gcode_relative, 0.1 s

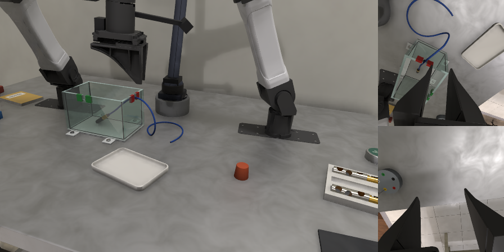R 399 -297 127, -8 -1 -100, 5 100 -1, 75. L 197 -15 150, 0 -7 -100, 98 18 -1, 28. Camera 771 225 317, -89 -20 -41, -23 97 4

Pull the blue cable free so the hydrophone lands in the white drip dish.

T2 G91 G1 X-7.4 Y-11.7 Z-0.5 A-0.2 B-0.2 C-2.9 S28.3
